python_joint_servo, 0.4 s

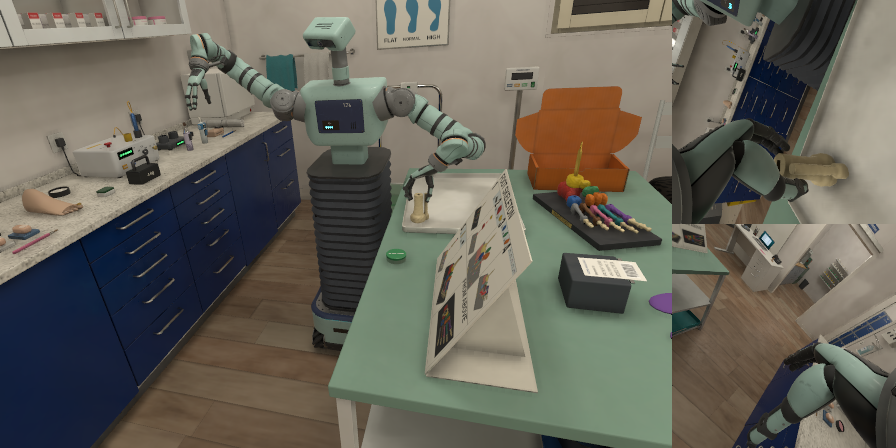R joints 49 129 -20 111 141 -78 42, 392 -401 396, 0 0 -100, 100 0 0, 81, tips 13 -10 103, 18 89 104, 3 90 105. L joints 17 59 3 106 134 -111 -49, 406 330 82, 26 -6 -96, 24 97 0, 41, tips 13 -12 105, 18 -66 105, 4 -66 105. Torso joints 247. Base. Camera 1639 436 600, -86 -27 -44, -27 96 -8
right.servo_j([0.848, 2.254, -0.344, 1.934, 2.465, -1.353, 0.735])
right.gripper.move(0.081)
right.move_thumb(0.013, -0.010, 0.103)
right.move_index(0.018, 0.089, 0.104)
right.move_middle(0.003, 0.090, 0.105)
left.servo_j([0.291, 1.027, 0.049, 1.856, 2.344, -1.934, -0.847])
left.gripper.move(0.041)
left.move_thumb(0.013, -0.012, 0.105)
left.move_index(0.018, -0.066, 0.105)
left.move_middle(0.004, -0.066, 0.105)
torso.move(0.247)
base.move(0.000, 0.000, 0.000)

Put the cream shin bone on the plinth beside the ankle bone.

left.gripper.move(0.025)
left.move_thumb(0.013, -0.021, 0.105)
left.move_index(0.018, -0.058, 0.105)
left.move_middle(0.004, -0.057, 0.105)
